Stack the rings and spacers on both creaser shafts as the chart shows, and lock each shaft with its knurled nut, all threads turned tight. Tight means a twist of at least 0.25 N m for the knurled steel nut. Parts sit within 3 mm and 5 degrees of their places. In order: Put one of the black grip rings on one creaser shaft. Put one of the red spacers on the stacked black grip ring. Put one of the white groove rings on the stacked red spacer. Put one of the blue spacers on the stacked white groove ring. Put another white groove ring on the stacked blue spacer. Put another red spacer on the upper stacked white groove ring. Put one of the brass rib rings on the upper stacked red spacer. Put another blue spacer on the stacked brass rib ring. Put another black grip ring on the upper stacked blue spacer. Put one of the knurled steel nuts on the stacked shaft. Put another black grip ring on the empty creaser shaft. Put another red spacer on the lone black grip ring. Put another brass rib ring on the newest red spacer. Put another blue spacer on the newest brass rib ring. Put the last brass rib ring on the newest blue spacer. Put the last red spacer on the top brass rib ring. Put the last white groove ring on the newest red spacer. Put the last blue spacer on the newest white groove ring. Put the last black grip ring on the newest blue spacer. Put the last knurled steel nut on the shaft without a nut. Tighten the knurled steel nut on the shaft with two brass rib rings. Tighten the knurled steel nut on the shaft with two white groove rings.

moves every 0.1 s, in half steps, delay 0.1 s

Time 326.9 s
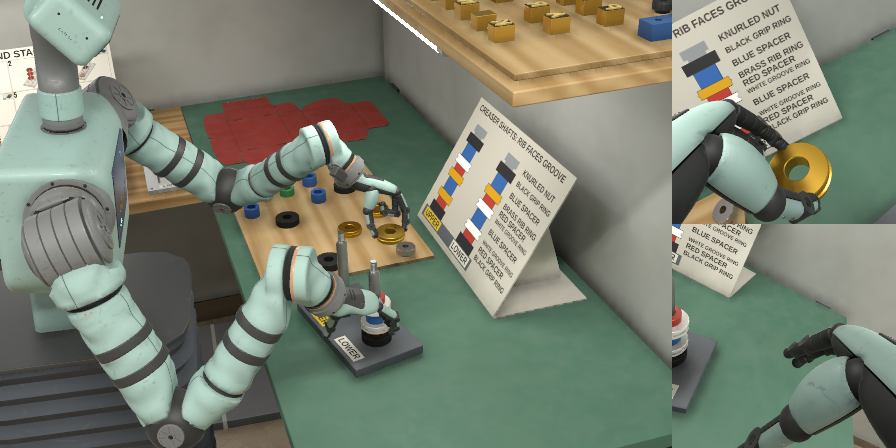C529 R500701523495594534599500514080t513490603i518589604m503590605e431715492 L515700598513593465406500467029t512489604i513433605m506463554e435700644

L452448422e527486463
L449456432e527478484
L459468452e522480491
L473480472e512488492
L486488489e505496494
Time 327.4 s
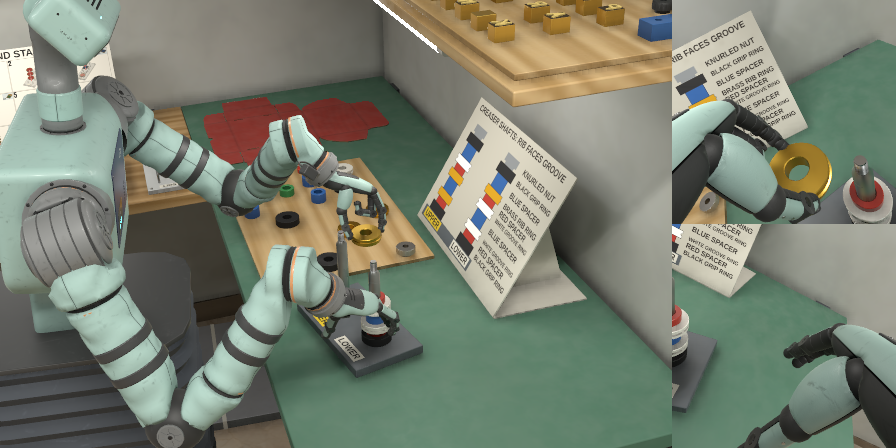C529 R500702523495594534599500514080t513490603i518589604m503590605e431715492 L504690579513593465406501467029t512489604i513433605m506463553e442696635

Le502498499
hold
hold
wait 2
L495498504
hold
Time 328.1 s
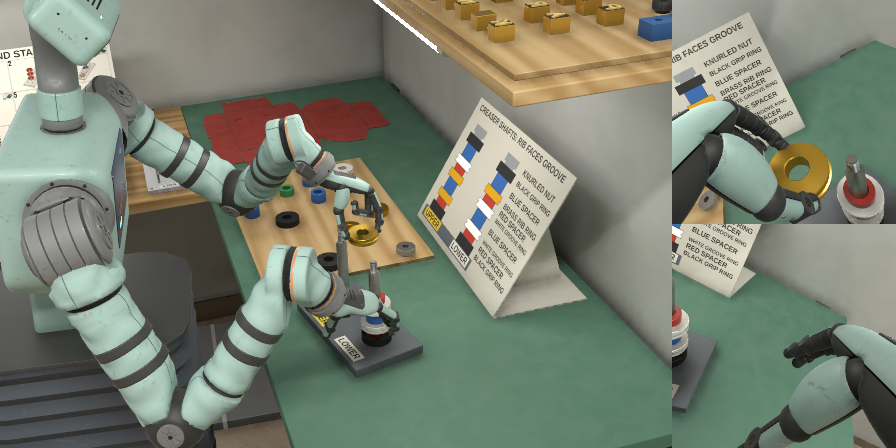C529 R500701523495594534599500514080t513490603i518589604m503590605e431715492 L503689578512593465406500467029t512489604i513433605m506463553e442696634

hold
hold
L500496487e510488507
L507496473498500499500e519476509
L515498458493500498500e521480492
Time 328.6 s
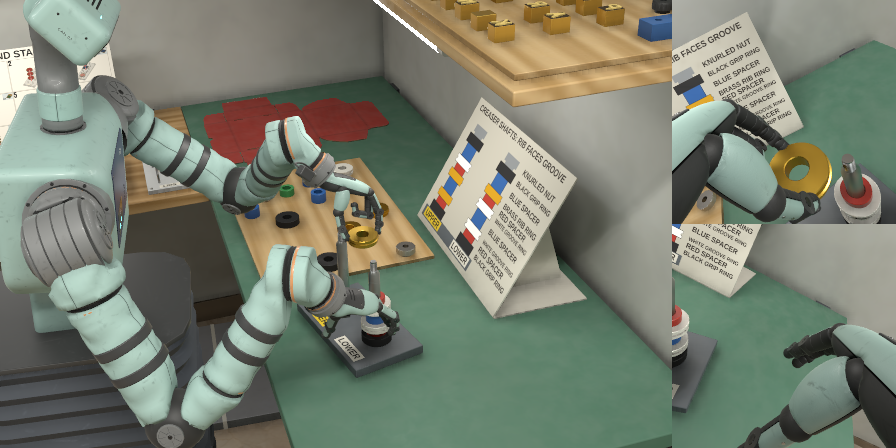C529 R500701523495594534599500514080t513490603i518589604m503590605e431715492 L503689577513593464406500467029t512489604i513433605m506463553e443695635

L516502449493500498500e521480486
L512516461495500497500e511488495
L505530480e497502503
L498542494
L496546501
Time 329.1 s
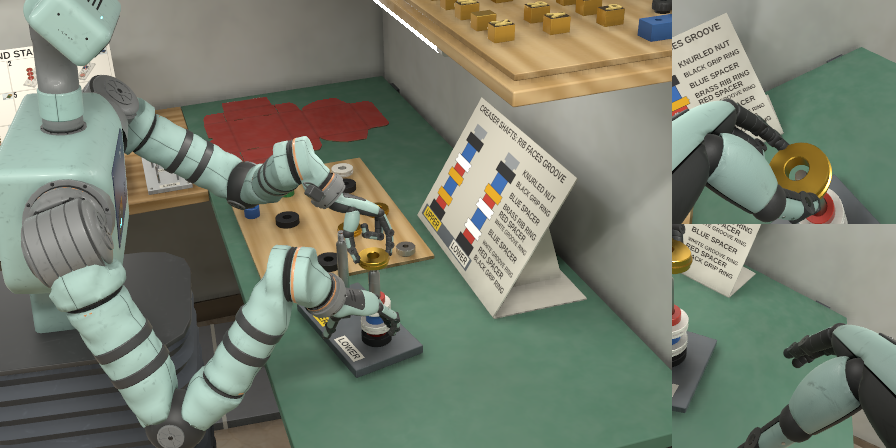C529 R500702523495594534599500514080t513490603i518589604m503590605e431715492 L507695567514591461406500467029t512489604i513433605m506463553e446692633

L497552503
L499556502
L499546502
L496528501
L496512501
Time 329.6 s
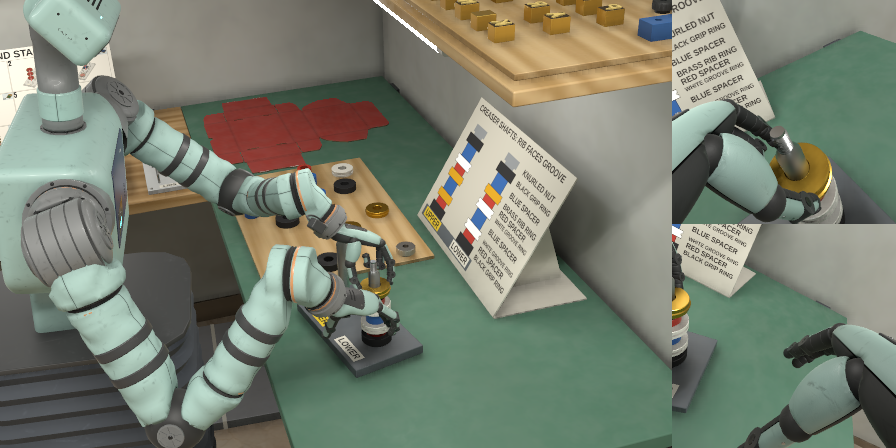C529 R500702523495594534599500514080t513490603i518589604m503590605e431715492 L507710567514591461406500467029t512489604i513433605m506463553e441696636

hold
hold
hold
hold
hold
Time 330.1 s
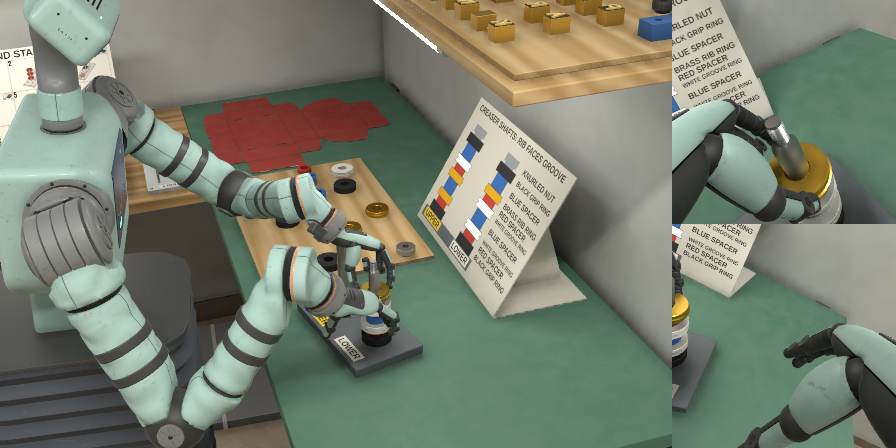C529 R500702523495594534599500514080t513490603i518589604m503590605e431715492 L507711567514591461406500467029t512489604i513433605m506463553e440697636

L498494501
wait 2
L498498501t502485498i501514498m500499499
Lt500495500i500505500m500500499
Lt500501500i500499500m500501500
Lt500501500m500501501
Lt500502500i500498500
